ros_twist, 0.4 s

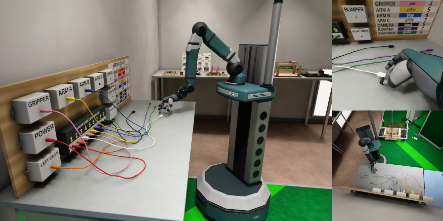R 543 -81 33, 54 38 -75, 58 -82 0, 18, tips 15 24 124, 15 70 125, 7 43 74. Base. Camera 1049 1221 491, -36 -88 -31, -93 38 -1

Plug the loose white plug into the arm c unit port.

twist: {linear: {x: 0.028, y: 0.010, z: -0.049}, angular: {x: -0.01, y: 0.04, z: 0.05}}
gripper: {position: 0.018}
thumb: {thumb_x: 0.000, thumb_y: 0.000, thumb_z: 0.000}
index: {index_x: 0.000, index_y: 0.000, index_z: 0.000}
middle: {middle_x: 0.000, middle_y: 0.000, middle_z: 0.000}
cmd_vel: {linear: {x: 0.000, y: 0.000}, angular: {z: 0.000}}
